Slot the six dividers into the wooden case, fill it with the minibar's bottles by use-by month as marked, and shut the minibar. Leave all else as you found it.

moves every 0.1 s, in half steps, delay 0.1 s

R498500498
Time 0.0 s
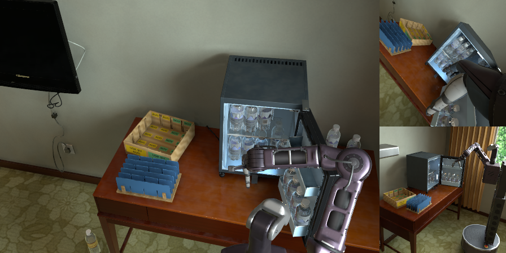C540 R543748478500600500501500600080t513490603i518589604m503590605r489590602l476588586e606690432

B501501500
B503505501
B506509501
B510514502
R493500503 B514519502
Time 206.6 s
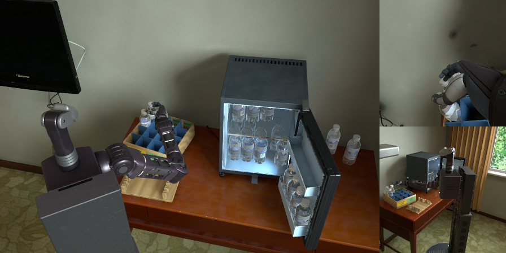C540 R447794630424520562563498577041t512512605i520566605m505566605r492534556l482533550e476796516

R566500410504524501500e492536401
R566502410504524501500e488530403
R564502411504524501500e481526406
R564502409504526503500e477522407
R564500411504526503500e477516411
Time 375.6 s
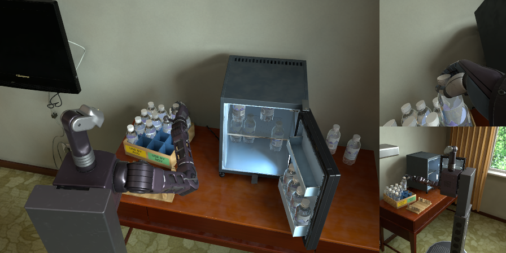C540 R474787623449534579568460561012t515533604i520561604m505554604r492536547l482535543e488794509

hold
R499496496
hold
hold
R501498496
R503500494
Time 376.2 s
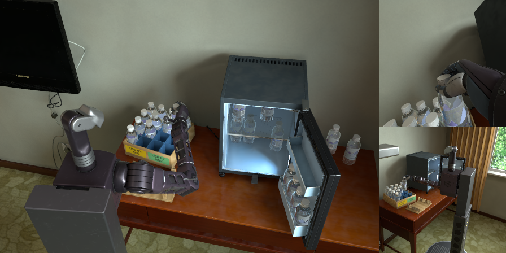C540 R474786623449534579568460561012t515533604i520561604m505554604r492536547l482535543e489794508

R505500495
R505500495
R507500493
R507502493
R503502494
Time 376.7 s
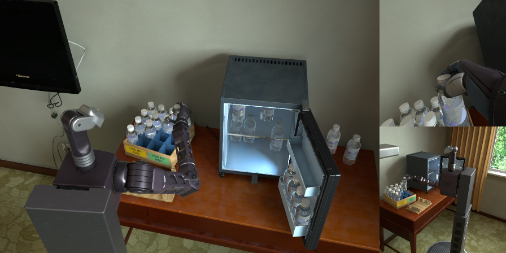C540 R477787622449534579568460561012t515533604i520561604m505554604r492536547l482535543e490794507

R497504495
R492506497
R492508497
R493508495
R495508495
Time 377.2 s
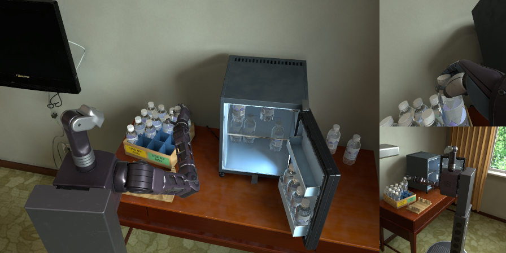C540 R476790621449534579568460561011t515533604i520561604m505554604r492536547l482535543e488795507

R495506495
R494504497t500512496i500495499
hold
hold
Rt501513495i500495499m500493497
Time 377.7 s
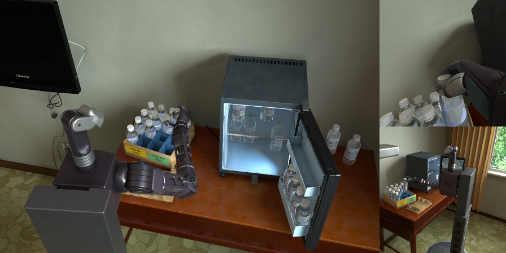C540 R475792621449534579568460561011t513533604i520560604m505554604r492536547l482535543e487796506

hold
R500502500498500500500
R501518506494500499500
R502536511492500499500
R501548508494500499500
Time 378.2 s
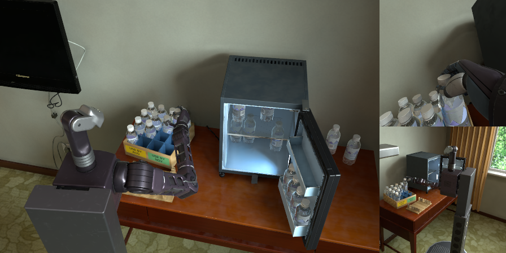C540 R476795622449536578568462562011t514534604i520560604m505554604r492536547l482535543e487795507

R498554502496500497500
R498556498
R499550496
R499536496500500500500
R496520497
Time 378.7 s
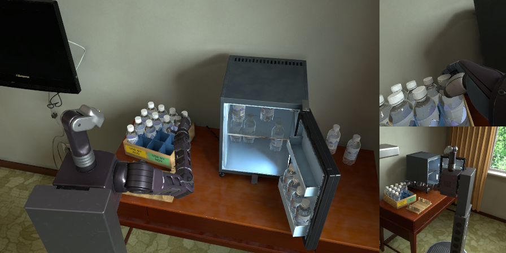C540 R476810623449539577568463563010t513534604i520560604m505554604r492536547l482535543e482798508

R496508497
R498500498
Rt503513495
hold
Rt502510497i500496500m500494498
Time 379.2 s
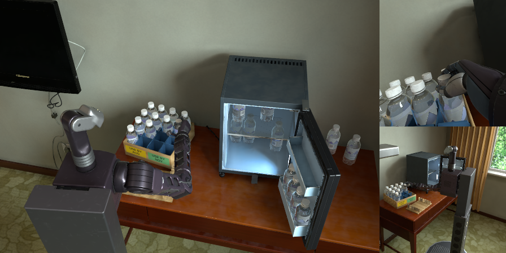C540 R476811623449539577568463563010t514534604i520560604m505554604r492536547l482535543e482798508

Rt500504499i500499500m500498499
Rt499499500i500501500m500501500
Rt500498500i500503500m500503500
Rt500496500i500504500m500505500
R498498498t499481500i500512501m500512500r500498502l500498502
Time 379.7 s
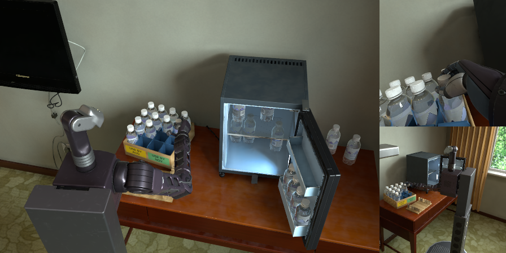C540 R476811623449539577568463563020t514529604i520564604m505559604r492536547l482535543e482798508

Ri500511501m500514500r500498505l500498505
Rt499487500i500505500m501512500r500499505
Ri500497500m501502501l501500502
Ri500493500m500497501r500500502l501500501
Rm500495500r500500502l500500501
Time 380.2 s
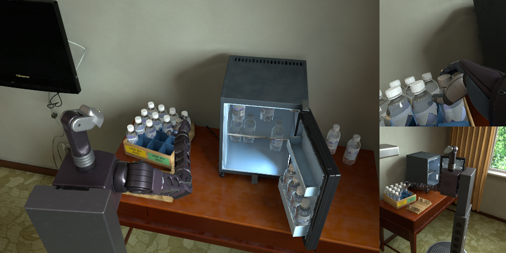C540 R476811623449539577568463563043t512512604i520568605m505568605r492534553l482533548e482798508

Ri500497500
R498498498m500499500r500500502l500500501
R501492492l500500501
R506484487l501500501
R509474481l500500501
R512464478
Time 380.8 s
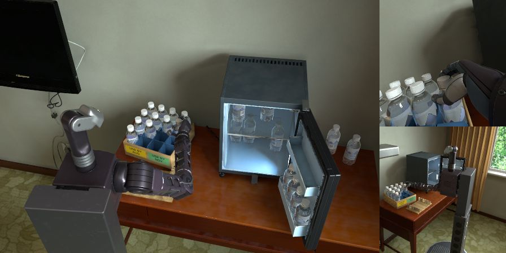C540 R477809621449539577568463563041t512512604i520566605m505567605r492534555l482533549e485798506

R517448468l500500501
R521434457502504502500
R525436435503512509500e530512440
R526446415506520513500e509530424
R528456403508524515500e488540417
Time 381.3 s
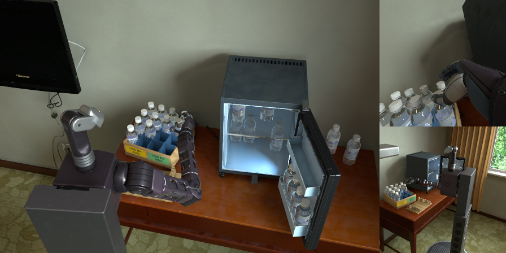C540 R483795610453536580573465559041t512512604i520566605m505567605r492534555l482533550e492800493

R531462400507526517500e474540414
R535468402505524517500e481528418
R537470403506518515500
R541472403506510515500
R545472404504504513500
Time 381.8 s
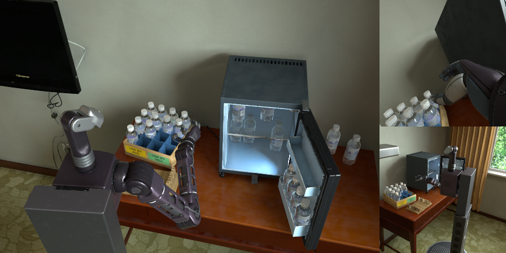C540 R493786585464526590587474542041t512512604i520566605m505567605r492534555l482533550e490805471

R548472407504500513500
R550472409504496513500
R559472415504498513500
R566470422506500513500
R576468436506502513500
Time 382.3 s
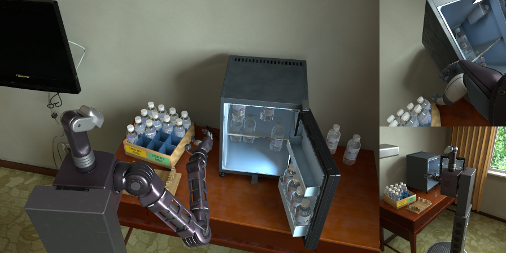C540 R507778561461519590589483542041t512512604i520566605m505567605r492534555l482533550e500794446

R586468448506504513500e541428440
R596468461504506515500e542428458
R598470472504508515500e537436476
R599470480504510515500e535440488
R594472483504512515500e534442493
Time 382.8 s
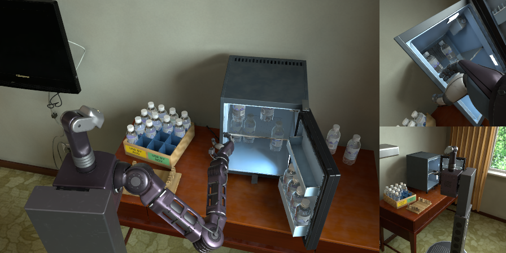C540 R533769549464510593593495537041t512512604i520566605m505567605r492534555l482533550e510776436

R577476489502510511500e527452498
R554482493503506507500
R529490497501504504500
hold
hold
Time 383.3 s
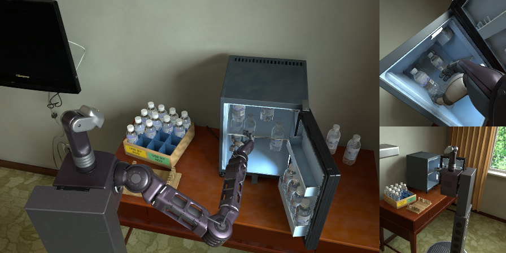C540 R546765547468506594595500532041t512512604i520566605m505567605r492534555l482533550e515768436

hold
R498498502
hold
R500500512t500489500i500511500m500511500
R505500533500498500500t500487500i500513500m500513500
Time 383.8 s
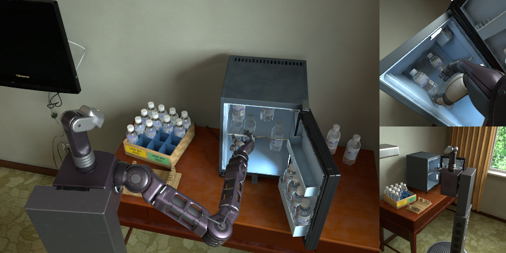C540 R546765548468506595595500532046t512510605i520569605m505569606r492534555l482533550e515769437

R511500555
R513500569500496500500
R513502577
R515500578498496500500
R516500576
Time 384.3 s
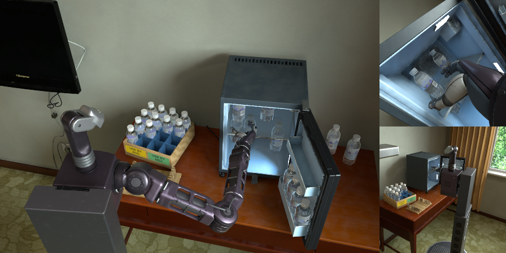C540 R550765565465506593594500535067t512499604i520579605m505579605r492534555l482533550e521767453

R514500575500498500500
R514500575500498500500
R514500575500496500500
R515498569
R514498559498498500500
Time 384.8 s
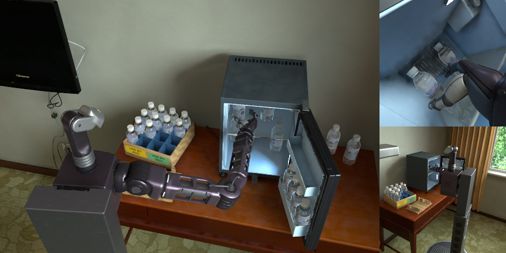C540 R554765584462506592592500538067t512499604i520579605m505579605r492534555l482533550e525761473

R509498544
hold
R497500506
hold
R498498500500500498500
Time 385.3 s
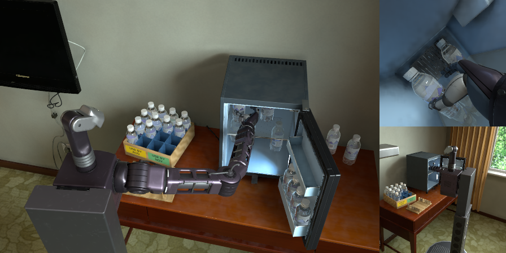C540 R555765590461507592592500539067t512499604i520579605m505579605r492534555l482533550e525758479

hold
R496498499
hold
hold
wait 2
R492500509
